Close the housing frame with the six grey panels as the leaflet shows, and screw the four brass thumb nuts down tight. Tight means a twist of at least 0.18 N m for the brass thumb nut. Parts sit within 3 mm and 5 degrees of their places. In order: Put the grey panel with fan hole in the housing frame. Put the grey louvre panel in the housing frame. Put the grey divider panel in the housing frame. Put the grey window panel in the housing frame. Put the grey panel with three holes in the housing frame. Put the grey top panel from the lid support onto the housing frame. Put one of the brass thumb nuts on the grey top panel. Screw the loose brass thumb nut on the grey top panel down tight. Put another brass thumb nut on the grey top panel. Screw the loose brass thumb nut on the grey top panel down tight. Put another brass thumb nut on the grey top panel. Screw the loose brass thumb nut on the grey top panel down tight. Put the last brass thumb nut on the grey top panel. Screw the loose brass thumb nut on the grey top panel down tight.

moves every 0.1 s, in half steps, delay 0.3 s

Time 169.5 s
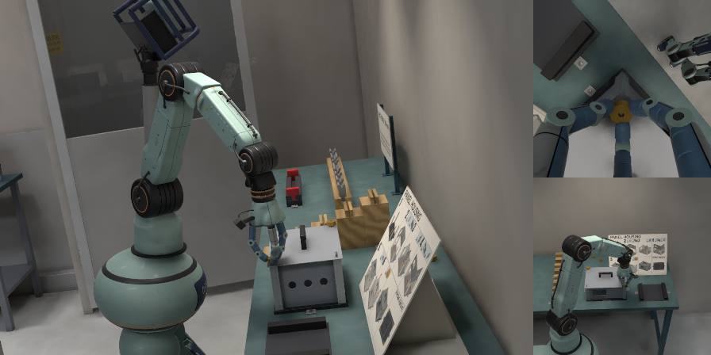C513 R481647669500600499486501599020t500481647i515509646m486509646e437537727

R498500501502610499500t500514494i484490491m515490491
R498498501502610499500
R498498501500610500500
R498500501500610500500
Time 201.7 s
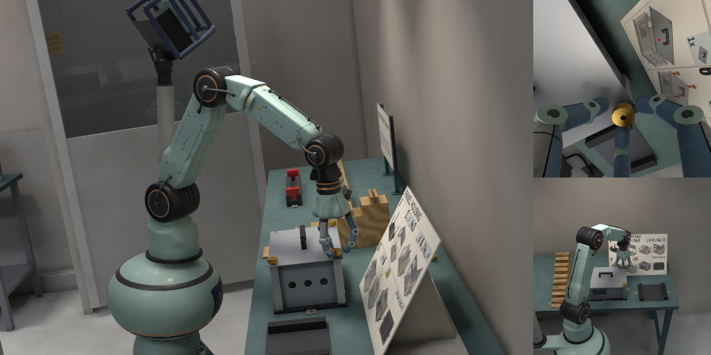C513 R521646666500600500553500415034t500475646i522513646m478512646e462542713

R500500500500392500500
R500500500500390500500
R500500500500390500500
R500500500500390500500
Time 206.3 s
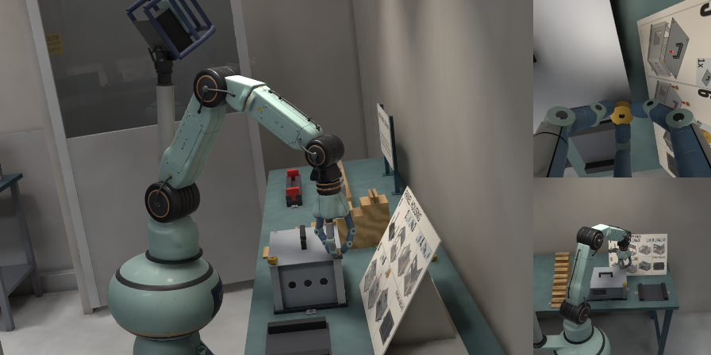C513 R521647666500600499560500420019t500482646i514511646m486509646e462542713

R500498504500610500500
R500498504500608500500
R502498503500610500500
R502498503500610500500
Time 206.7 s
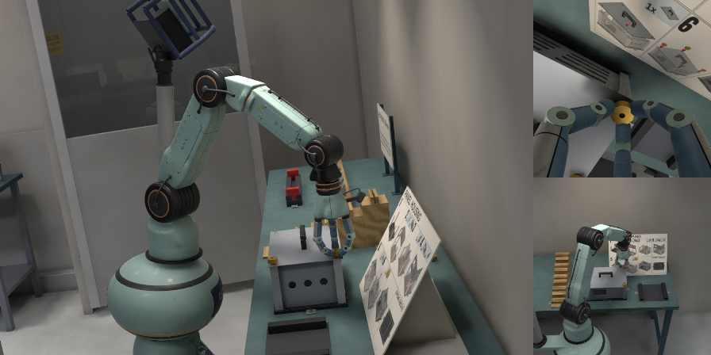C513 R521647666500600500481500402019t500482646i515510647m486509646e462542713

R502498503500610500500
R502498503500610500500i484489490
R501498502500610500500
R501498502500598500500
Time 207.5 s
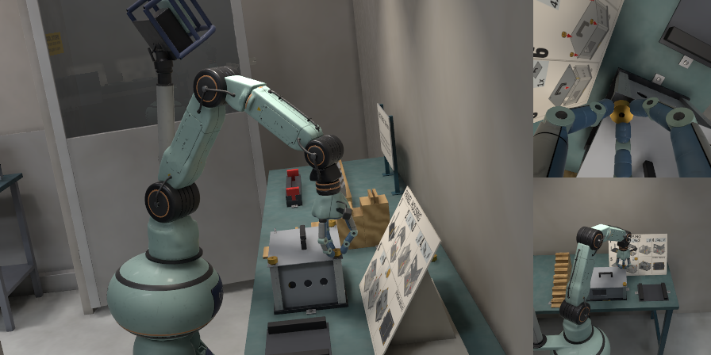C513 R521647666500600500405500532019t500481646i515509646m487509646e462542713

Rt500511495i486492492m511491493
Rt500512494i484491491m512490492
Rt500506497i492495496m506495496
Rt500501500i499500500m501500500
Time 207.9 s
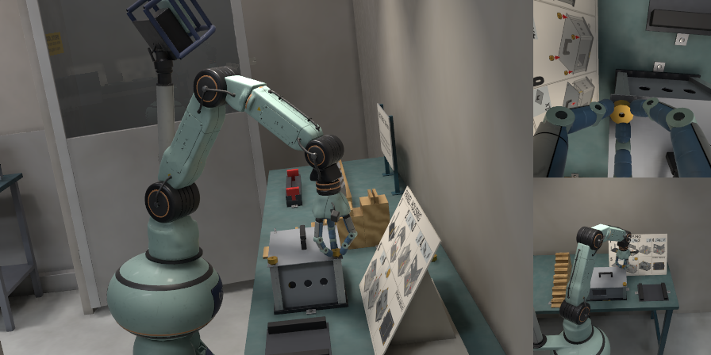C513 R521647666500600500413500549019t500481646i515510646m487509646e462542713

Rt500498500i502501500m498501500
Rt500496500i503502500m497502500
Rt500494500i505503500m493504500
Rt500495500i505503499m493503500
Rt500498500i503501500
hold
R499500498500494500500
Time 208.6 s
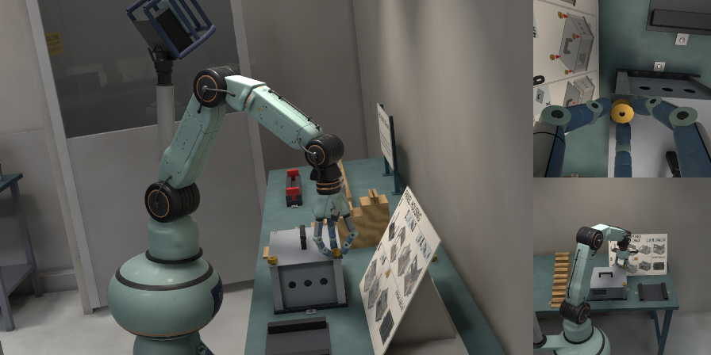C513 R521646667500600500413500549028t500477647i519512647m484511646e462542713

R501500497500482500500
R502500499499456498500
R500500500499422498500
R500500500500400500500
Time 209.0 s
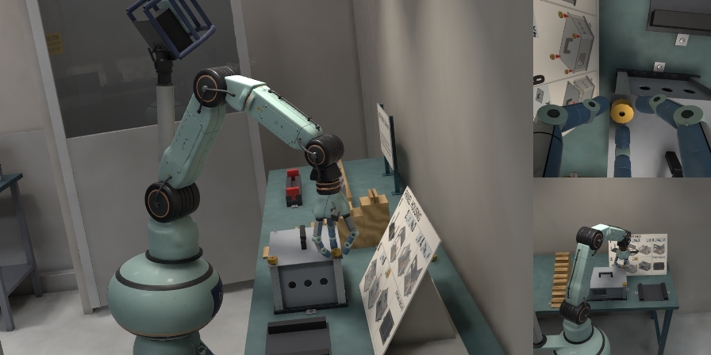C513 R521646666500600500412500547035t500475647i522513647m478513646e462542713

R500500500498392501500
R500500500500390500500
R500500500500392500500
R500500500500390500500
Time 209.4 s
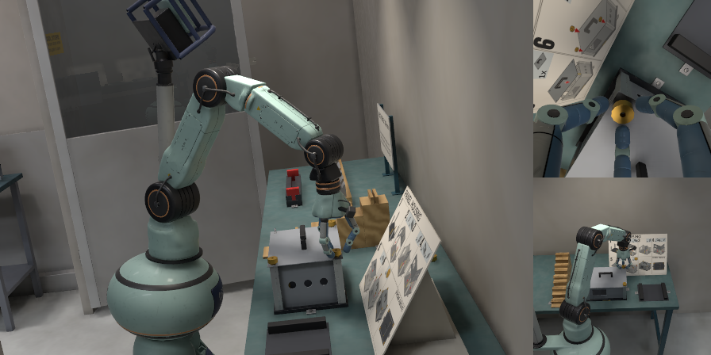C513 R521646666500600500400500496035t500475647i522513647m478513646e462542713

R500500500500390500500
R500500500500390500500
R500500500500390500500
R500500500500390500500
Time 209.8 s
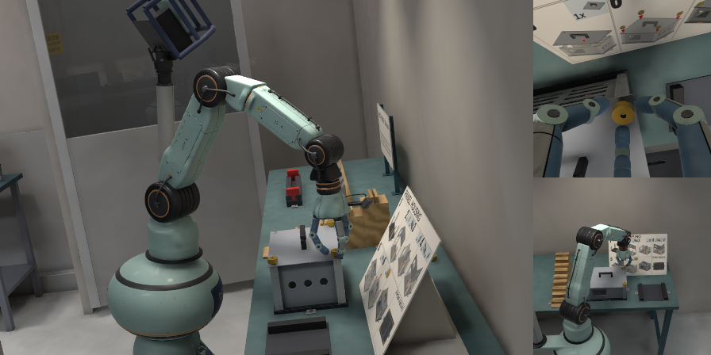C513 R521647666500600500436500423035t500475647i522513647m478513646e462542713

R500500500500390500500
R500500500500390500500
R500500500500390500500
R500500500500390500500
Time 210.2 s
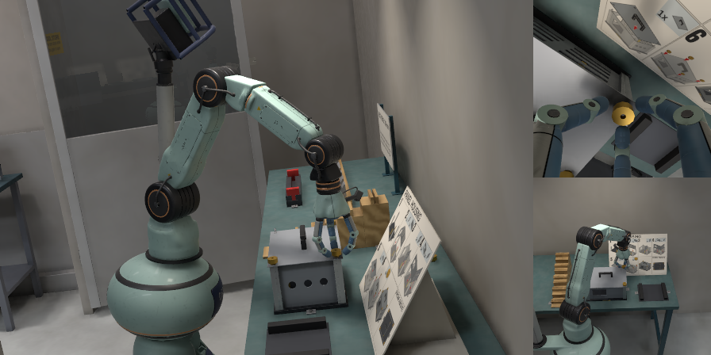C513 R521646666500600500514500401035t500475647i522513647m478513646e462542713

R500500500500390500500
R500500500500392500500
R500500500498392501500
R500500500498390501500
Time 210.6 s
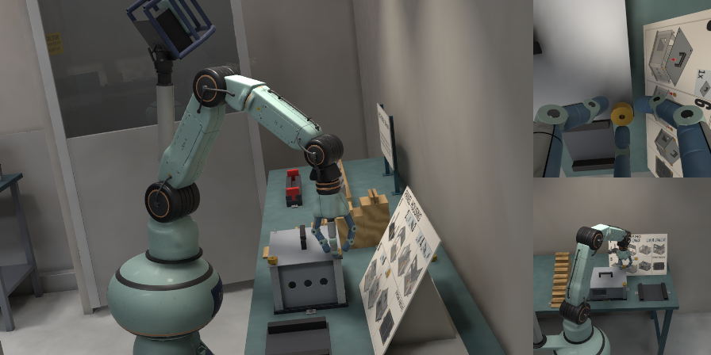C513 R521646666501600500583499445035t500475647i522513647m478513646e461542713

R500500500500390500500
R500500500500392500500
R500500500500392500500
R500500500500390500500
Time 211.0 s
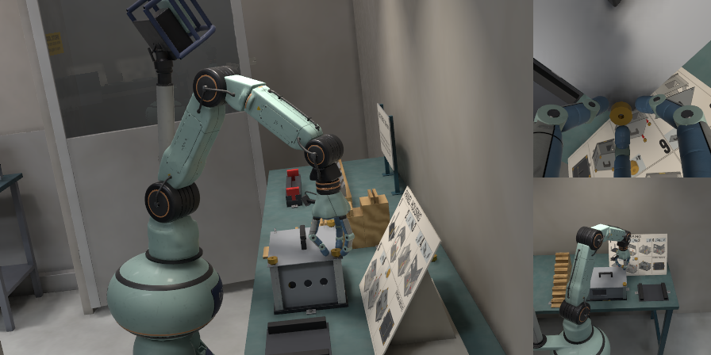C513 R521646666500600500594500535035t500475647i522513647m478513646e461542713

R500500500498390501500
R500500500498390501500
R500500500500388500500
R500500500500390500500
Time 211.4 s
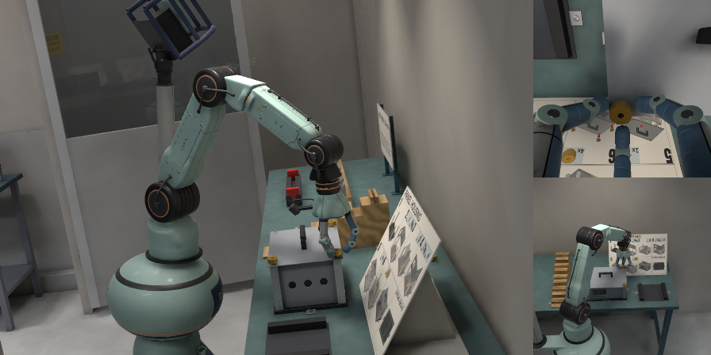C513 R521646666500600500547500588035t500475647i522513647m478513646e462542713

R500500500500392500500
R500500500500418500500
R500500500500460500500
hold
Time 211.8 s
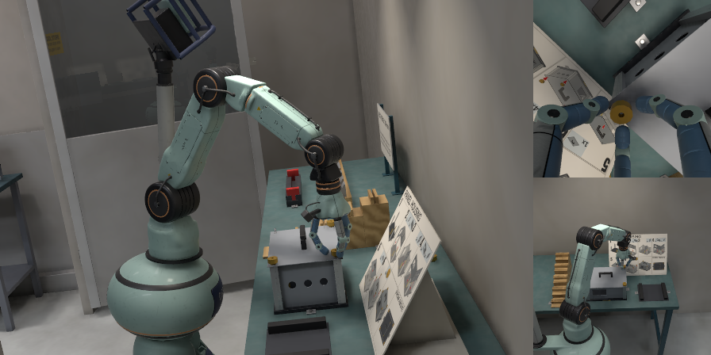C513 R521647666500600500465500594035t500475647i522513647m478513646e462542713

hold
Rt500505500i495497500m503497500
hold
Rt500505500i495497500m503498500
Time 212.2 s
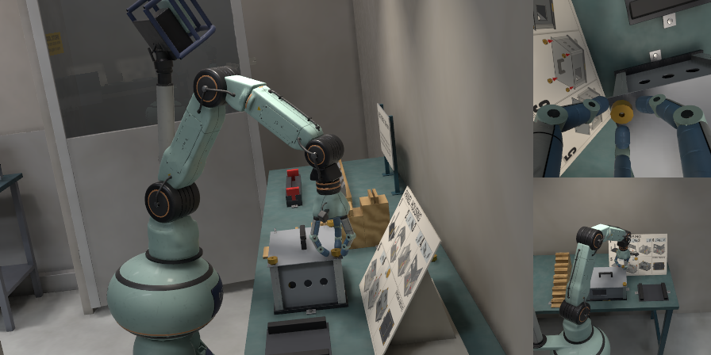C513 R521647666500600500433500574035t500475647i522513647m478513646e462542713

Rt500505500i495497500m504498500
Rt500503500i495497500m504498500
Rt500500499i499499499m504498500
Rt500499499m504498500
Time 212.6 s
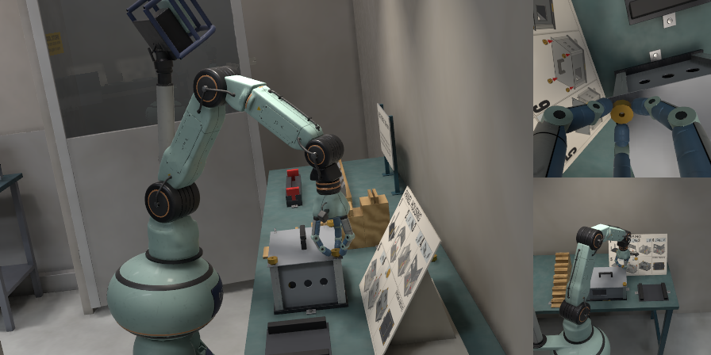C513 R521647666500600500433500574026t500480647i517510647m481511646e462542713

Rt500503499i496498498m501500499
Rt500508498i490494496m506497497
Rt500512496i485491493m510494494
R500500500500514500500
R500500500500542500500m510494495
R500500500500570500500
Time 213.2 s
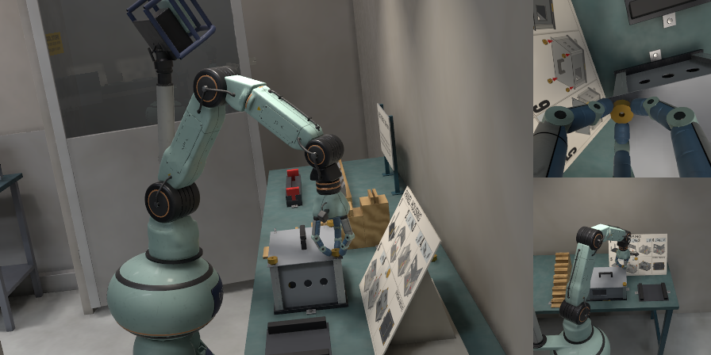C513 R521647666500600500433500574021t500481647i516509647m485509646e462542713

R500500500500594500500m510495495
R500500500500606500500t500511495i485491492m512494494
R498500501500608500500t500512494i484490491m514493493
R498500501500610500500t500514494i482489490m515492492
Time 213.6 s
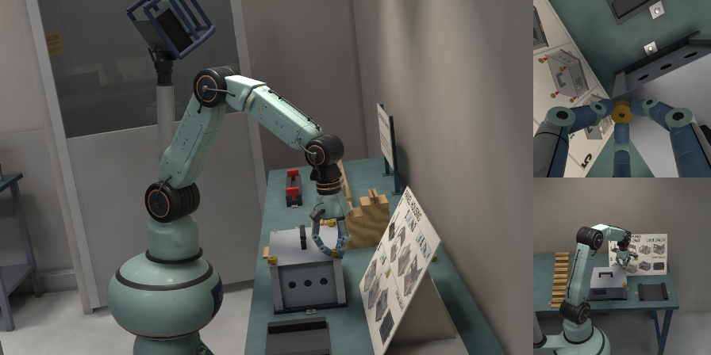C513 R521647666500600500458500591020t500481647i515509647m485508646e462542713

R498500501500612500500
R499500503500610500500
R499500503500608500500i483489491m516493492
R498500501502608499500
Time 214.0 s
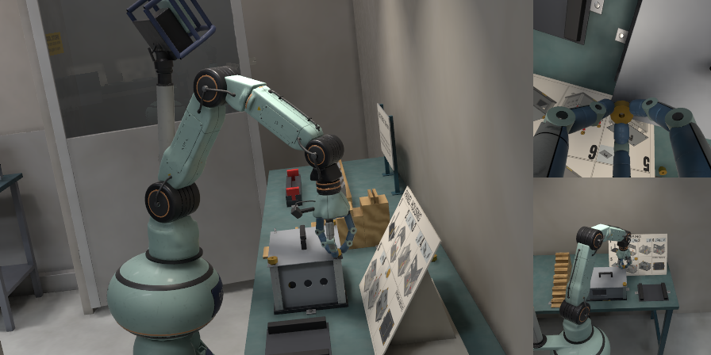C513 R521647666500600499538501592019t500482647i515509647m485508646e462542713

R499500503502610499500
R499500503500610500500
R499500503500610500500i484488490m517493491
R499500503500610500500
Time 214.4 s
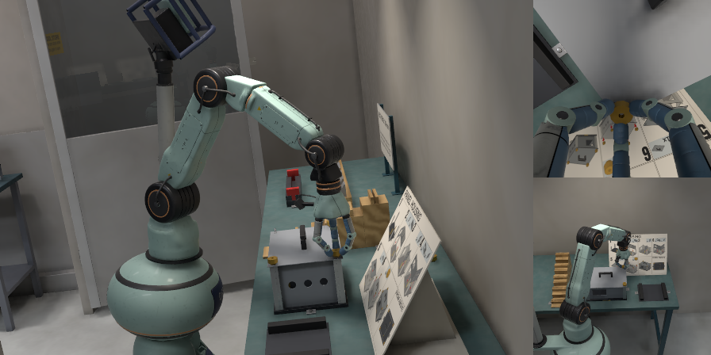C513 R521647666500600499594500534019t500482647i514509647m484508646e462542713

R499500503502610499500
R499500503502610499500
R502498503500610500500
R502498503500610500500
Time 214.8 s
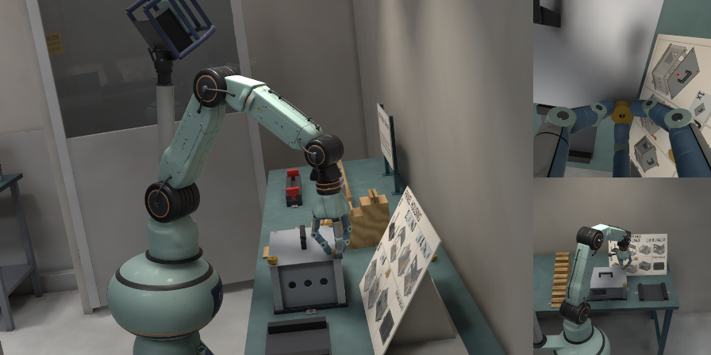C513 R521647666500600499588500453019t500482647i514510647m485508646e462542713

R501500502500610500500
R501500502500610500500
R501498502500608500500
R501498502500610500500
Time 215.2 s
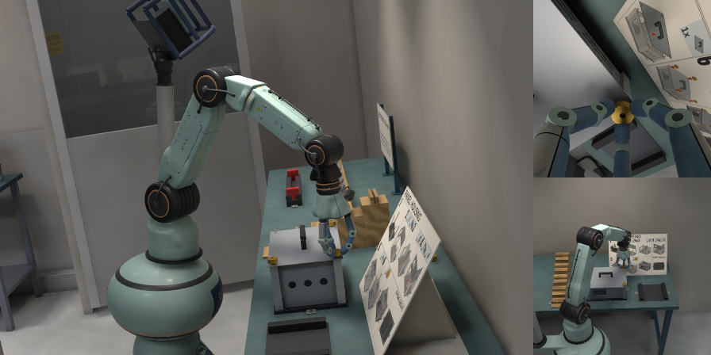C513 R521647666500600500524500403019t500483646i515510647m485509646e462542713

R501498502500610500500
R501498502500610500500
R501498502500610500500
R501498502499610498500
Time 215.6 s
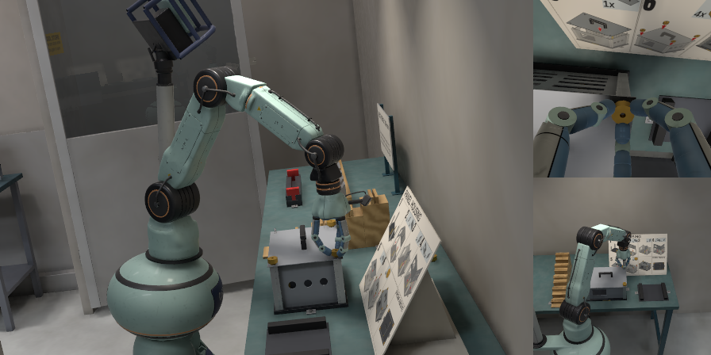C513 R521647666500600500444500417019t500483646i515510647m485509646e462542713

R500498500499610498500
R500498500500598500500
R500498500500582500500
R500498500500556500500
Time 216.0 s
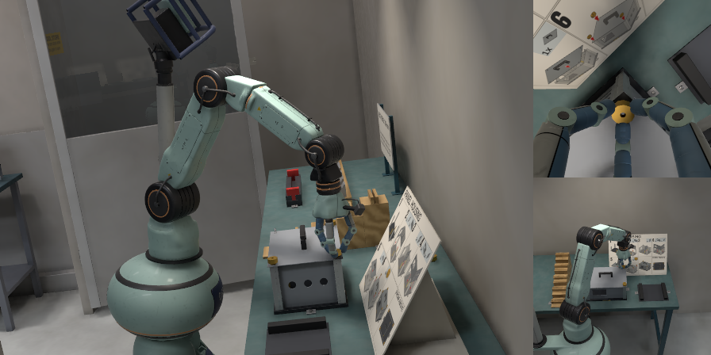C513 R521647666500600499400500497019t500483647i516509647m486509646e461542713

R500498500500526500500
Rt500511495i484490491m512493493
Rt500509496i487491493m510495495
hold
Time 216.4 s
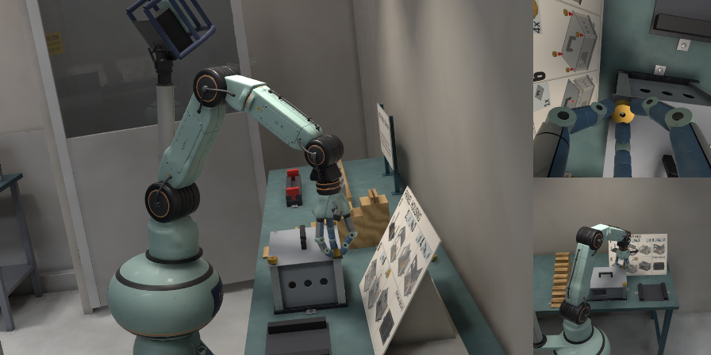C513 R521647666500600499411500546019t500482647i516509647m486509646e462542713

Ri486491493
hold
R498498501
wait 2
Rt500505498i493495497m505497498
Rt500501500i499500500m501500500
Rt500498500i502501500m498501500
Rt500496500i503502500m497502500
Rt500493499i507504499m493504500
Ri505503499m494503500
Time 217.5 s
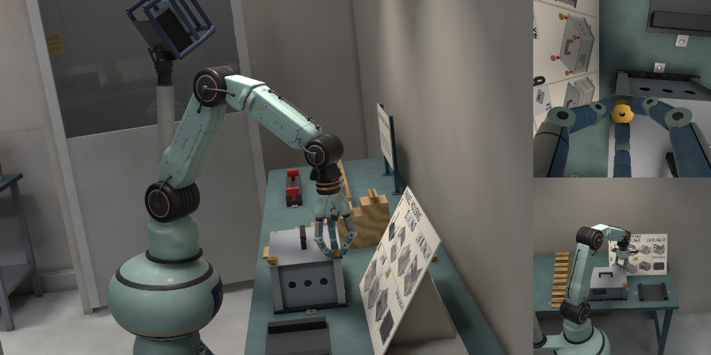C513 R521646666500600499413500549022t500481647i517509648m485509647e461542713

Rt500497499i503502499m496502500
hold
R500500500500494500500t500501500
R500500500503482501500
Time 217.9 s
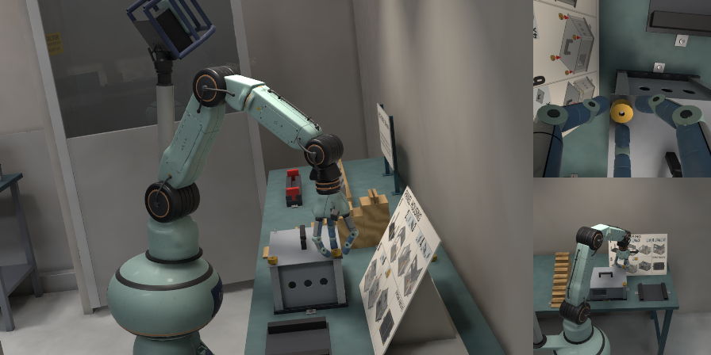C513 R521646666500600499413500549035t500474647i522513647m479512646e461542713

R500502500503456501500
R500502500500422500500
R500500500500400500500
R500498500500394500500
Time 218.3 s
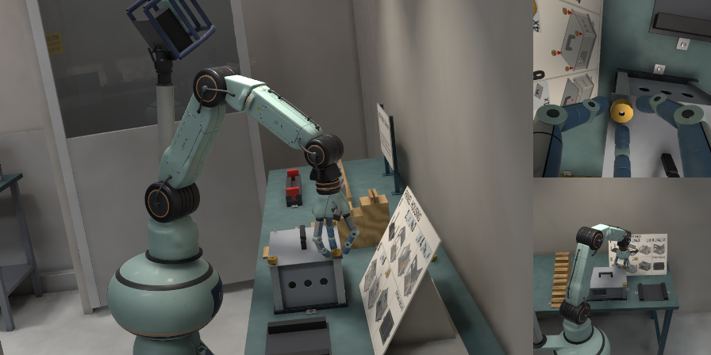C513 R521646666500600501408500539035t500474646i523513647m478513646e462542713

R500500500502390499500
R500500500502388499500
R500500500499390498500
R500500500499392498500
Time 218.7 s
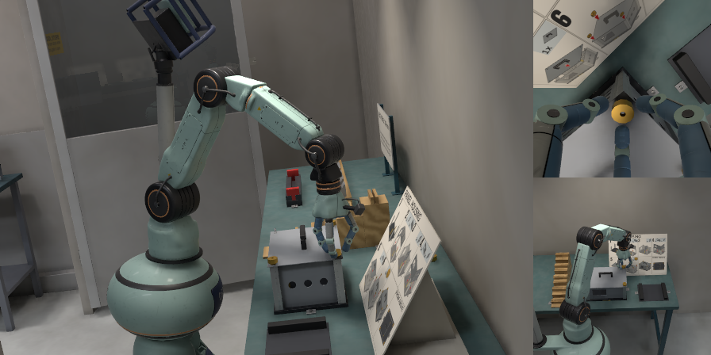C513 R521646666500600500406500466035t500475646i523513647m478513646e462542713

R500500500500392500500
R500500500502390499500
R500500500502390499500
R500500500500390500500
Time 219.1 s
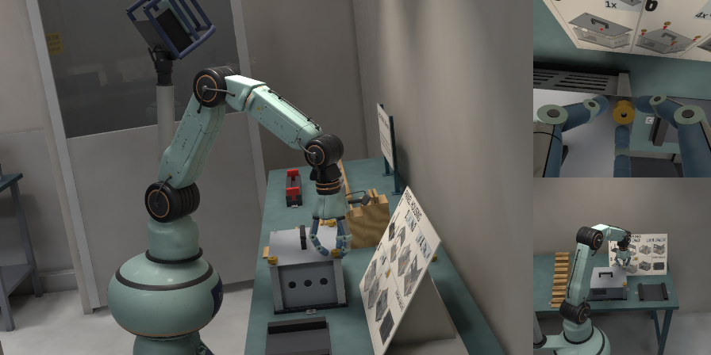C513 R521647666500600500472500404035t500475646i523513647m478513646e462542713

R500500500500390500500
R500500500500390500500
R500500500500390500500
R500500500500390500500
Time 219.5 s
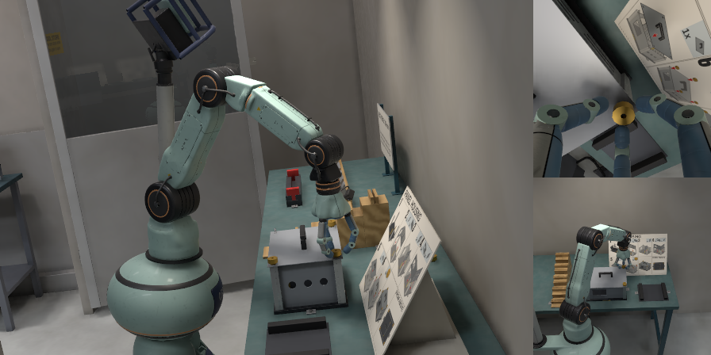C513 R521647666500600500544500410035t500475646i523513647m478513646e462542713

R500500500502390499500
R500500500502390499500
R500500500500390500500
R500500500499392498500
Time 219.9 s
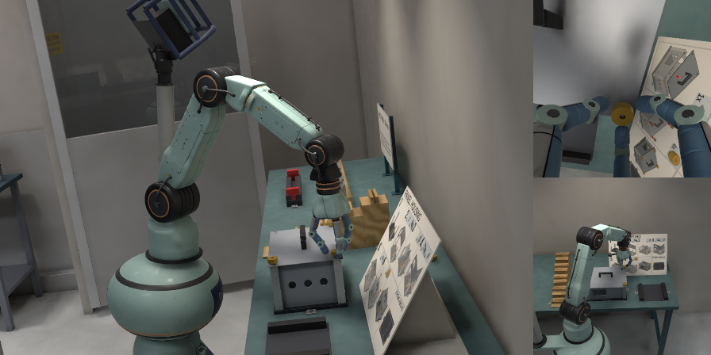C513 R521647666500600500596500473035t500475646i523513647m478513646e462542713

R500500500499390498500
R500500500500392500500
R500500500500390500500
R500500500500390500500
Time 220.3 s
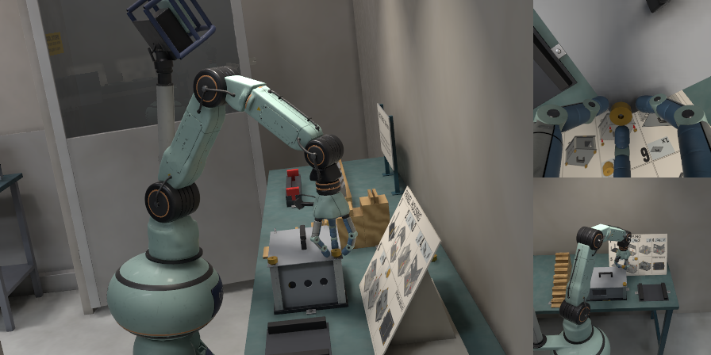C513 R521647666500600500585500553035t500475646i523513647m478513646e462542713

R500500500500390500500
R500500500500392500500
R500500500500390500500
R500500500501392497500
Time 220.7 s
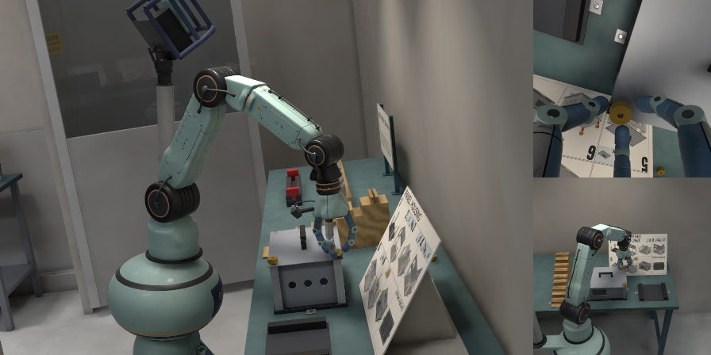C513 R521647666500600500517500599035t500475646i523513647m478513646e462542713

R500500500501416497500
R500500500500460500500
hold
hold
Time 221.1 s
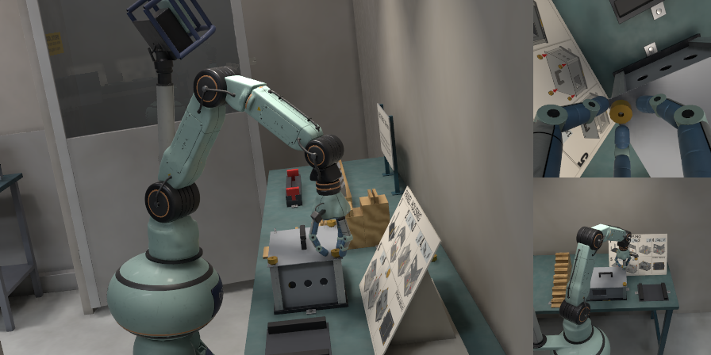C513 R521647666500600501441500581035t500475646i523513647m478513646e462542713

Rt500505500i495497500m504498500
hold
Rt500505500m504498500
Rt500505500i495497500m504497500
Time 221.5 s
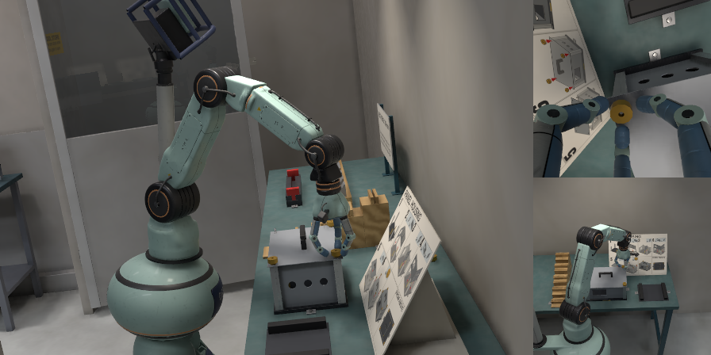C513 R521647666500600501433499575035t500475646i522513647m478513646e462542713

Rt500499500i495497500m504497500
Rt500499500i498499500m504497500
Ri500500499m504498500
Rt500504499i495497498m503499499
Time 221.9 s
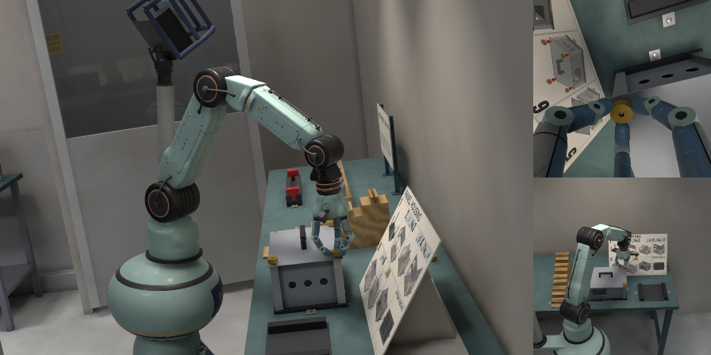C513 R521647666500600500434500575024t500480647i517510647m483510647e462542713

Rt500509497i489494495m508496495
Rt500511495i485492493m511494493
R500500500500514500500t500509496
R500498500500542500500t500509496i488492493
R500498500500570500500
R500498500500592500500m510493495
